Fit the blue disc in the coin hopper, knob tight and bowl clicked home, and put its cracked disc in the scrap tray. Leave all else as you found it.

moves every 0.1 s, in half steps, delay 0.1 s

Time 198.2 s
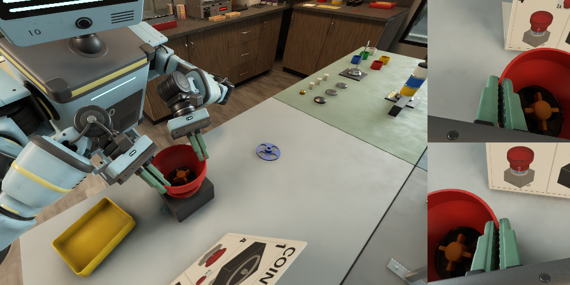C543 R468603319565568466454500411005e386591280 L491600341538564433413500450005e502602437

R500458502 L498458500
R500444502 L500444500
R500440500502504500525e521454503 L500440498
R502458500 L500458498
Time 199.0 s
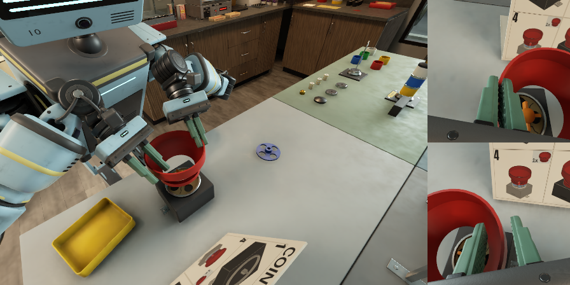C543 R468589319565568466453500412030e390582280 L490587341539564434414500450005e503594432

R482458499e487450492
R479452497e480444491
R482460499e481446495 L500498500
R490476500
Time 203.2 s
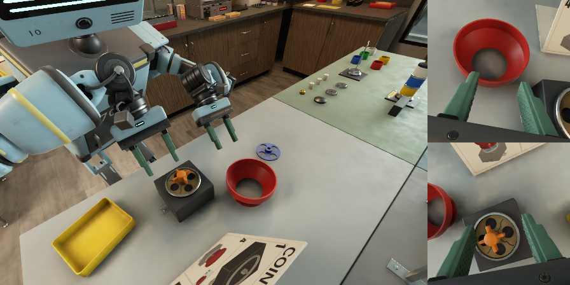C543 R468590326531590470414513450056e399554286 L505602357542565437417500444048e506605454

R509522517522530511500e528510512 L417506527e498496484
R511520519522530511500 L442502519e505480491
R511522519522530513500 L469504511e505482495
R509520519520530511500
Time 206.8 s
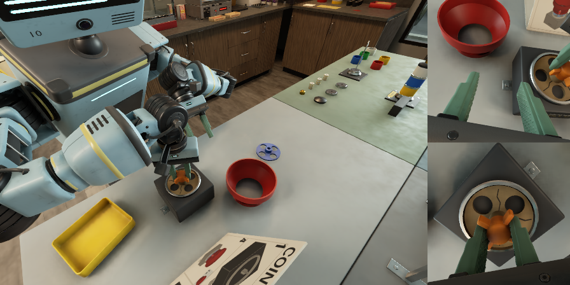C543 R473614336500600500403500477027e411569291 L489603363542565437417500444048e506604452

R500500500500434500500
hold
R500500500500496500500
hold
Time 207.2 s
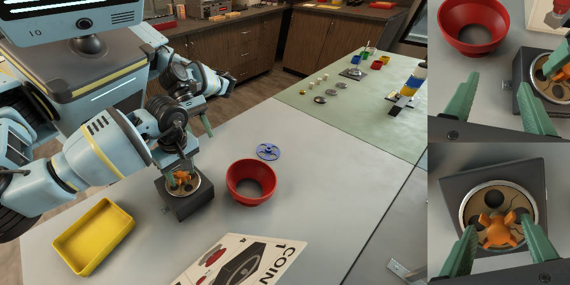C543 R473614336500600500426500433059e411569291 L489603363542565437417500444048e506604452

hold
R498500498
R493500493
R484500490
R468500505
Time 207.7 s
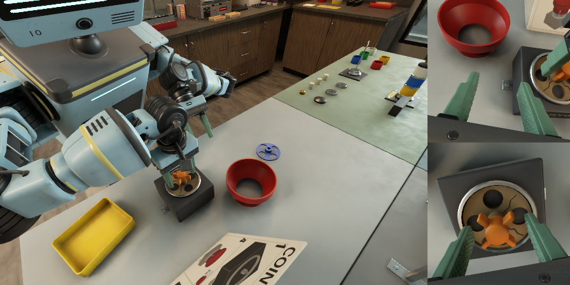C543 R472614335500600500426500433062e410569290 L489603363542565437417500444048e506604452

R454500519e478494485
R448500506
R451498481
R466500463500500500500
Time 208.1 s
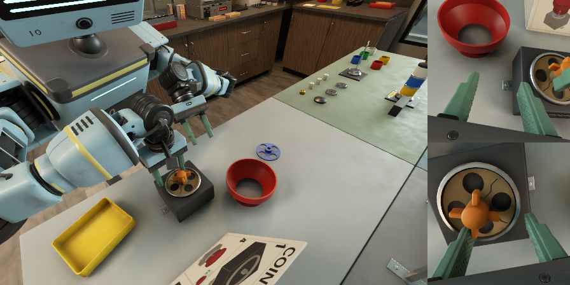C543 R464614336500600500426500433062e405569287 L489603363542565437417500444048e506604452

R485500454
R516500445
R542500443
R554500466
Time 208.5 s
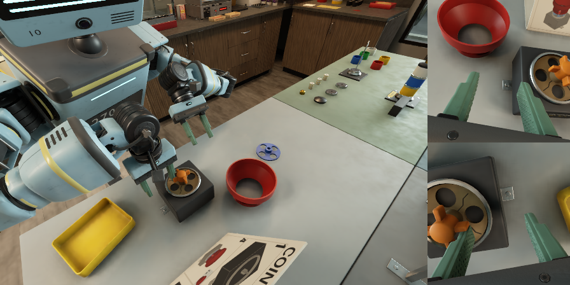C543 R461614327500600501426500433062e398570283 L489603363542565437417500444048e506604452

R552500494
R544500522 L500500500
R536500539e538492525
R512500551
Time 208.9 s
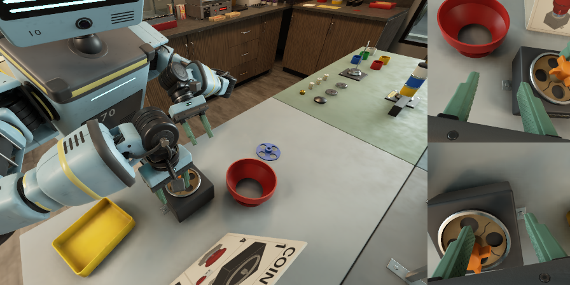C543 R471614324499600500426500433061e405570287 L489603362542565437417500444048e506604452

R486500555
R463500548
R451500536
R447500508
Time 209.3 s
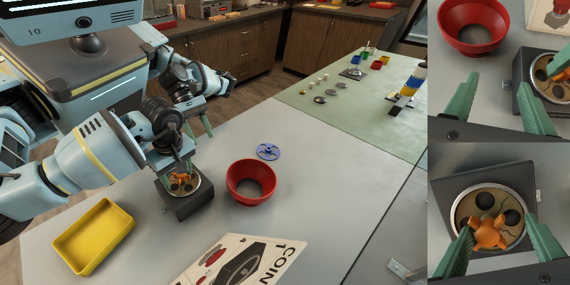C543 R470614335500600500426500433062e408569289 L489603362542565437417500444048e506603452

R451500481
R466500461
R485500454
R516500445e485494492
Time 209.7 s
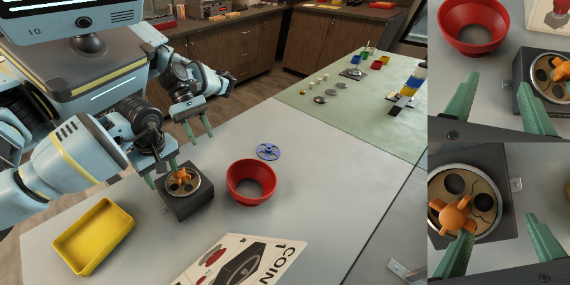C543 R460614333500600500426500433062e401570284 L489603363542565437417500444048e506603452

R542500443
R552500466
R551500492
R546500521
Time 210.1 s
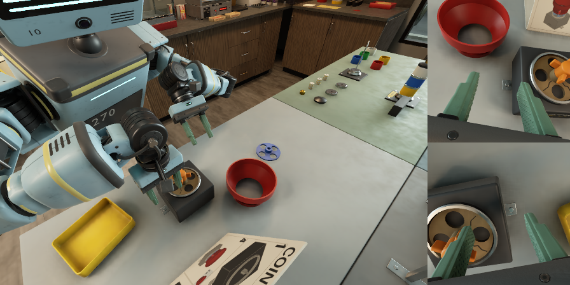C543 R466614323500600501426500433062e400570284 L489603362542565437417500444048e506604452

R536500539
R512500551
R486500555
R463500550e498496498
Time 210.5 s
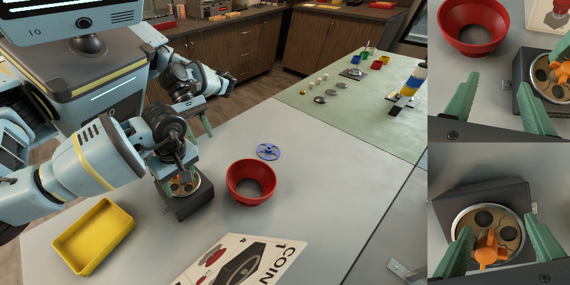C543 R473614329500600500426500433062e408570289 L489603362542565437417500444048e506603452

R449500536e484492490
R447500508e469498480
R452500479
R466502461
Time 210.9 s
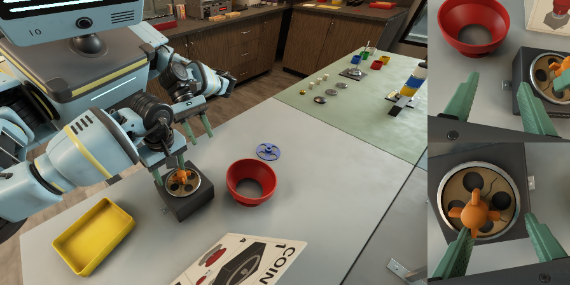C543 R464614337500600500426500433062e405569287 L489602363542565437417500444048e506603452

R485500452
R516500445
R542500445
R554500466
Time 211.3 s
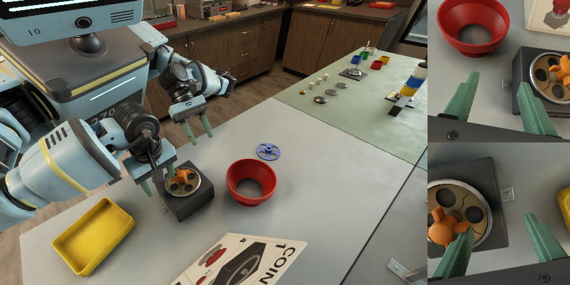C543 R461614327500600500426500433062e398570283 L488603363542565437417500444048e506603452

R551500492
R544500522
R538500535e542492526
R522500527
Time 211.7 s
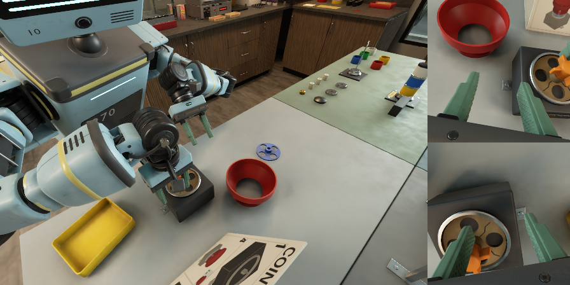C543 R471614324500600500426500433061e405570287 L489603362542565437417500444048e506603452

R508500511
hold
hold
R489500524
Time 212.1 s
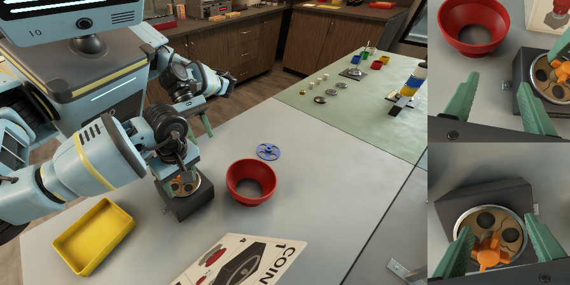C543 R474614328500600500426500433062e408569289 L489603362542565437417500444048e506604452

R477500546
R457500551
R447500536
R447500508
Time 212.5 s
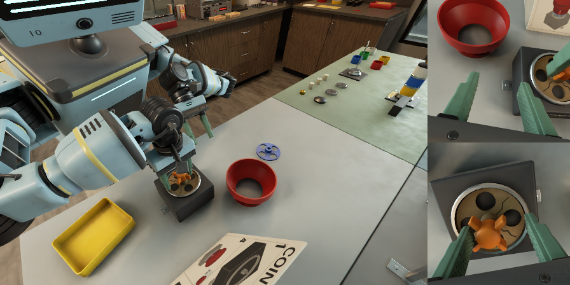C543 R470614335500600500426500433062e408570289 L489603363542565437417500444048e506604452

R453500481
R468500462e458498476
R485500454e465498481
R516500445e485500492
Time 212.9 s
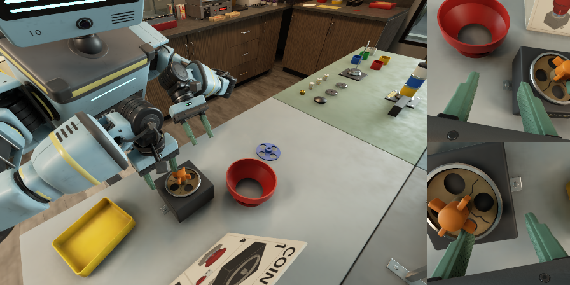C543 R460614333500600500426500433062e401570284 L489603363542565437417500444048e506604452

R542500443e502496502
R553500464e520496511
R551500492
R544502522
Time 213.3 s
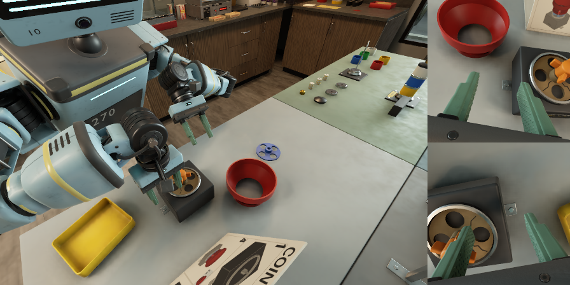C543 R466614323500600501426500433062e400570284 L489603362542565437417500444048e506603452

R535500541
R507500558
R481500563
R491500546
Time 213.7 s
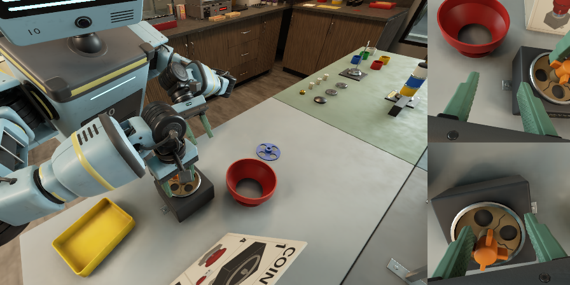C543 R473614330500600500426500433061e408570289 L489603362542565437417500444048e506603452

R513500516
R516500502
R508500499
hold
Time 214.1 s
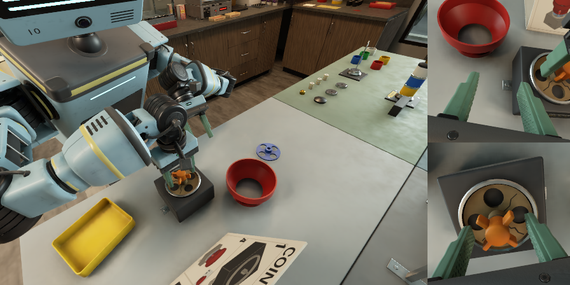C543 R473614336500600500426500433062e411570291 L489603363542565437417500444048e506603452

R500500500500500500460
R500500500500500500460
R500500500500500500460
R500500500500500500460
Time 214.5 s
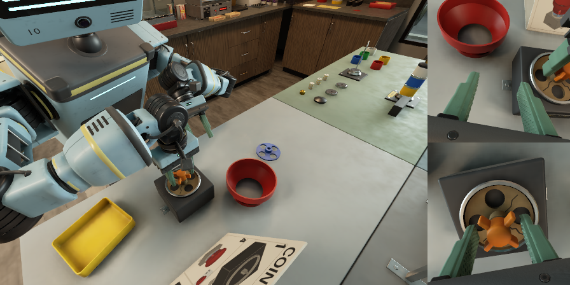C543 R473614336500600500426500433043e411570291 L489603363542565437417500444048e506603452

R500500500500500500471
hold
R500500500500498500500
R500498500500484500500
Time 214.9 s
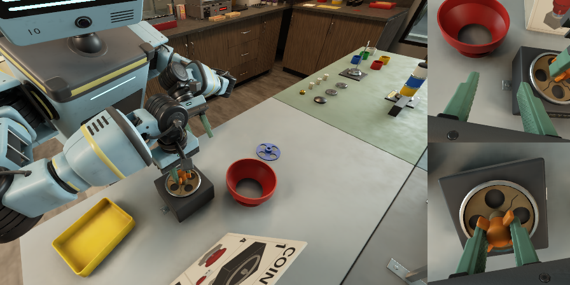C543 R473614336500600500426500433027e411570291 L489603363542565437417500444048e506603452

R500494500500468500500
R500494500500460500500e500492500
R500494500500464500500
R500496500500478500500
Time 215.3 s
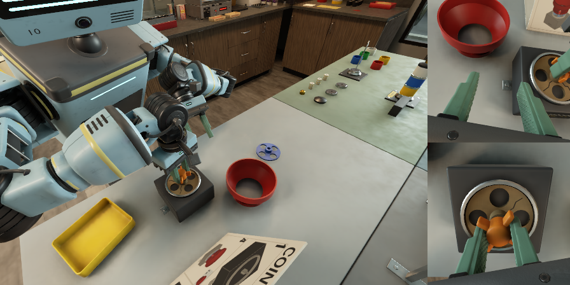C543 R473613336500600500443500418027e411569291 L489603363542565437417500444048e506603452

hold
hold
R500480500
R500458498
